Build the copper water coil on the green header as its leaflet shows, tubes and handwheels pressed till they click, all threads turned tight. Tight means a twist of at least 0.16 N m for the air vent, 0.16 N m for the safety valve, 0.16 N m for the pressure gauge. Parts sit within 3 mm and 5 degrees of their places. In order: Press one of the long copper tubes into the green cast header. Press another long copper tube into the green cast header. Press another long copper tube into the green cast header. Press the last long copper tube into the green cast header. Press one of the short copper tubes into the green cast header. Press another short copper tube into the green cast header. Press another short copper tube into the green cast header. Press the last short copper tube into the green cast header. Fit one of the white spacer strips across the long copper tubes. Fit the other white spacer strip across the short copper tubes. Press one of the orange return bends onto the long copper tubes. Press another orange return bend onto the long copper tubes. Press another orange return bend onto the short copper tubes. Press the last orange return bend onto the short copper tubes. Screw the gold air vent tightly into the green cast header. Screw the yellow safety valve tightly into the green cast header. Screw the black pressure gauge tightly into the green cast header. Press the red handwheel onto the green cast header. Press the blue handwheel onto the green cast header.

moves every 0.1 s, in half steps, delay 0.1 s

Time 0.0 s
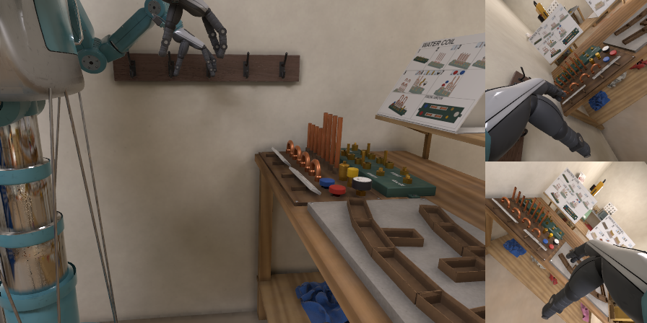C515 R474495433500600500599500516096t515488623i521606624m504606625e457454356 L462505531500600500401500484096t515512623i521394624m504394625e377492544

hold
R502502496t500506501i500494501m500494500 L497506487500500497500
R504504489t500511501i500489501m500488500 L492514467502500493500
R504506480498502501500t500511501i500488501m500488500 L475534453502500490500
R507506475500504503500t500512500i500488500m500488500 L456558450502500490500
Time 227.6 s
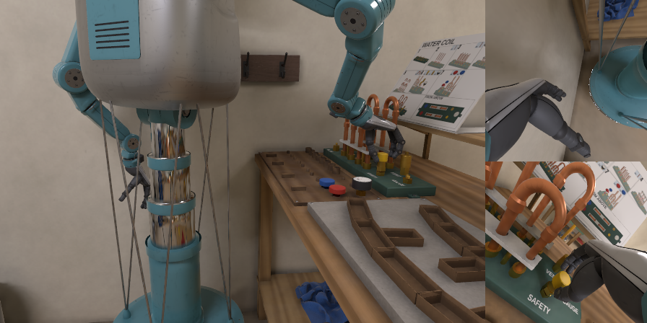C515 R605563492523597502597476510038t510517625i521570625m504570625e562474433 L402620540472585456455448427096t515512623i521394624m504394625e371509516

R458500507t506508499
R463500479t501503500
R488500462t498500500
R499502453
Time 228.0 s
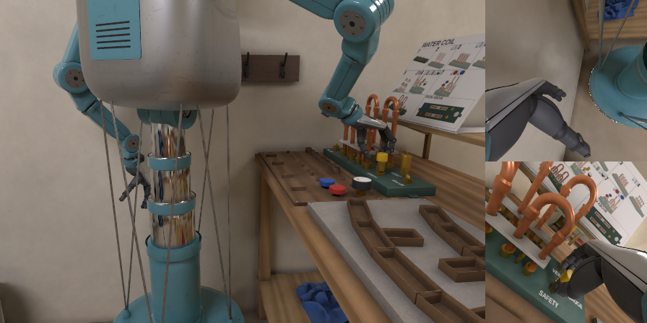C515 R600563493524597503596475510034t517525624i521570625m505577627e562475434 L402620541472585456455448427096t515512623i521394624m504394625e371509516

R503502455m499491498
R522502470i499494499m500492498
R542502493t500499500i499492499m500498499
R534500518m500501500
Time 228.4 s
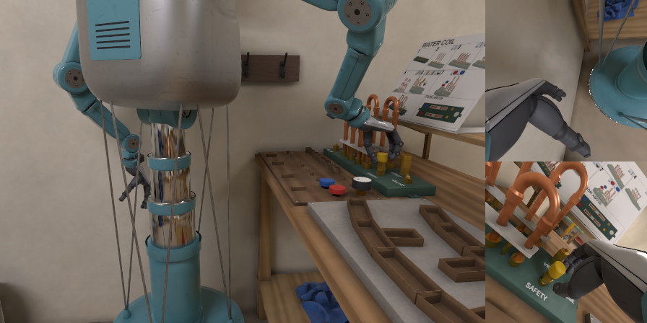C515 R604563486524597503597476510031t515524624i521571625m504568625e562471431 L402620540472585456455448427096t515512623i521394624m504394625e371509516

R511500533i500499500
R499498544i500501500
R497500548t506504500
R480500531t508507500
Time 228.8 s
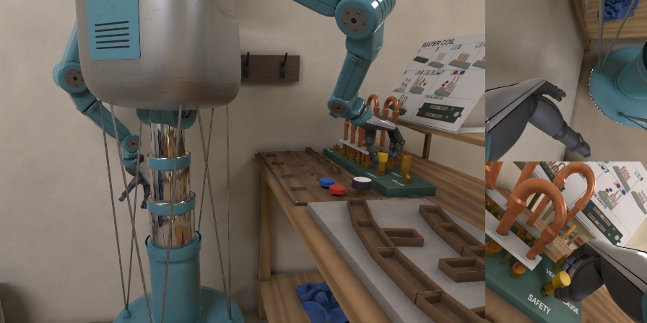C515 R605563492523597502597476510038t510517625i521570625m504570625e562473434 L402620540472585456455448427096t515512623i521394624m504394625e371509516

R457500506t505508499
R463502479t501503500
R488500465t499500500
R499502453
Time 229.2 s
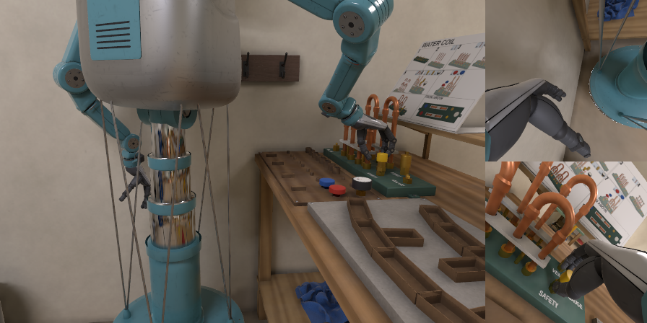C515 R600563493524597503596475510034t517525624i521570625m504577627e561475434 L402620541472585456455448427096t515512623i521394624m504394625e371509516

R500502455m500491498
R520502469t499499500m500493498
R542502493i499492499m500498500
R536500519m500501500
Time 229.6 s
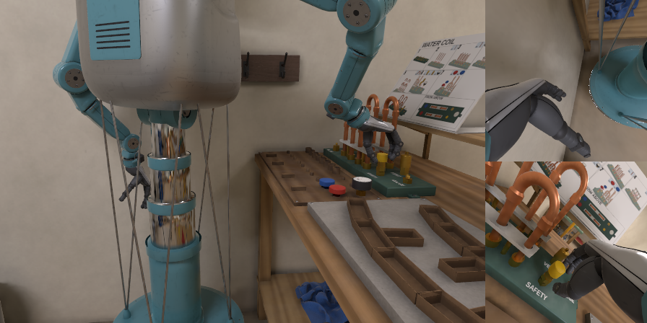C515 R603563486524597503597476510031t515524624i521572625m504568624e562471431 L402620540472585456455448427096t515512623i521394624m504394625e371509516

R512500535i500499500m500502501
R499498544e500522521
R496498546t507503500
R478500533t509507500i500501500
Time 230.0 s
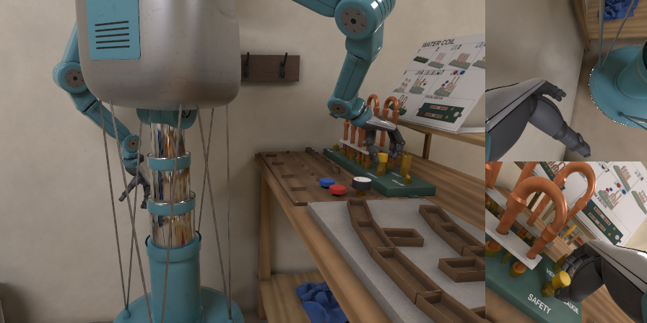C515 R605563492524597502597476510038t510517624i521569625m504570625e562474434 L402620540472585456455448427096t515512623i521394624m504394625e371509516

R457502506t506508500
R464500481t501503500
R490500464t499500500
R499502453m500493498
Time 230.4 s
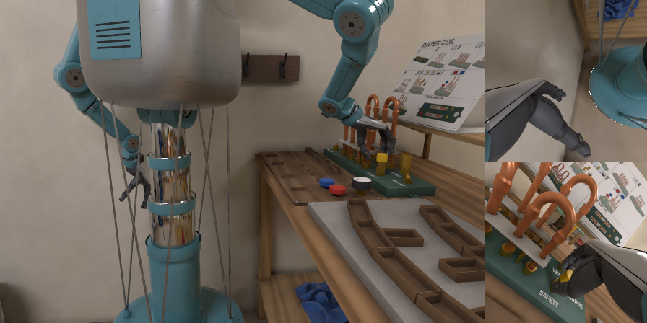C515 R600563493524597503596476510034t517525624i521570625m505577627e561475434 L402620541472585456455448427096t515512623i521394624m504394625e371509516

R500502455m500491497
R507502475t499499500i499494500m500493498
R517500495i499491499m500498499
R517500507i500492499m500501500
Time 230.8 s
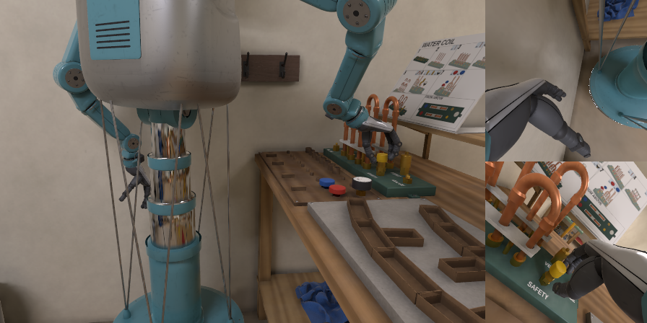C515 R602564486524597503596476510032t516524624i521573626m504568625e562471431 L402620540472585456455448427096t515512623i521394624m504394625e371509516

Ri500495499m500502501
Ri500499500
Ri500501500
hold
Ri500501500
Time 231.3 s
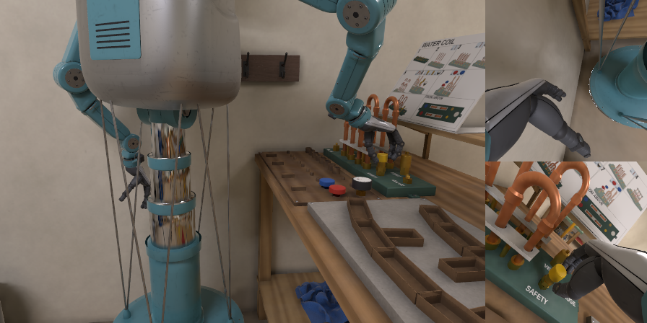C515 R604564487524597503597476510031t515523624i521569625m504570625e562472432 L402620541472585456455448427096t515512623i521394624m504394625e371509516

Ri500501500
R509498498
R522498494
R523500501
R509500522
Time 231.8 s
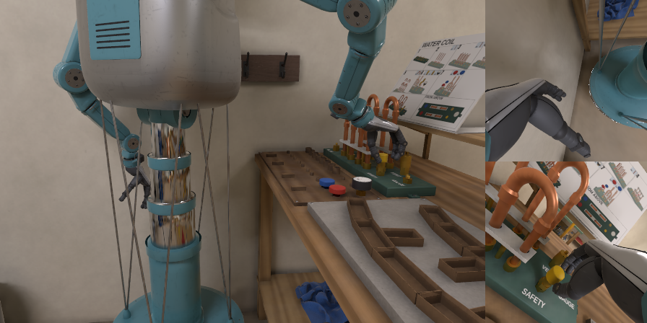C515 R606563486524597503597476510033t515522624i521570625m504570625e562471432 L402620541472585456455448427096t515512623i521394624m504394625e371509516

R499500538
R498500549t504504500
R489500542t508506500
R466500519t508510500
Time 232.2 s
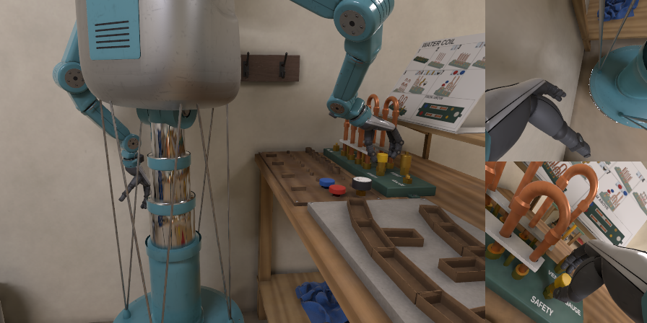C515 R605563493524597503597476510037t512518625i521570625m504570625e562475434 L402620541472585456455448427096t515512623i521394624m504394625e371509516

R455502491t503505499
R476500470t499500500
R496502459
R499502453m499492497
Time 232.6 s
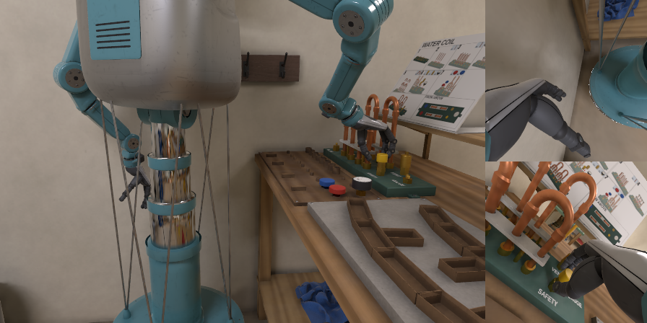C515 R601563492524597503596475510034t516525624i521571625m505577627e561475433 L402620541472585456455448427096t515512623i521394624m504394625e371509516

R510502460m499491497
R534502478i499493499
R542500506i499492499m500500501e509500513
R524498530i500498500
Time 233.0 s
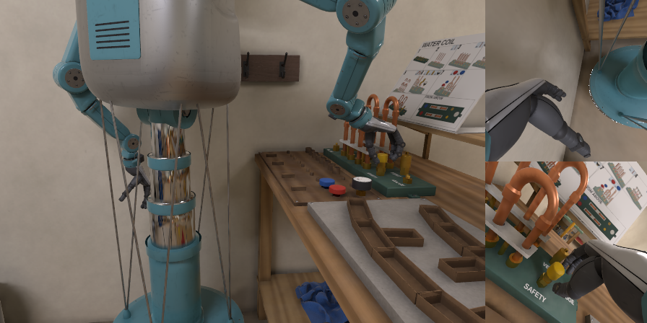C515 R605564486524597503597476510031t515524625i521570625m504568624e562471431 L402620540472585456455448427096t515512623i521394624m504394625e371509516

R503500540m500502501
R498500547i500502500m500501500
R495498539t508506500
R486498515t509509499i500501500
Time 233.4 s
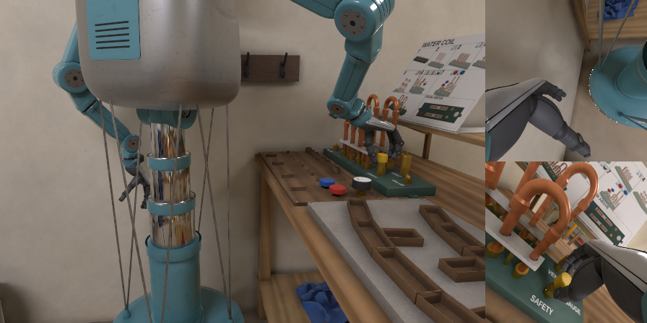C515 R605564493524597503597476510038t512517625i521570625m504570625e562475434 L402620540472585456455448427096t515512623i521394624m504394625e371509516

R482500492500500506500t505507499
R491498484499500520500t500501500
R502498485497500530500t498499500m500499500
R509498486496500535500t498505499i500496499m500497499
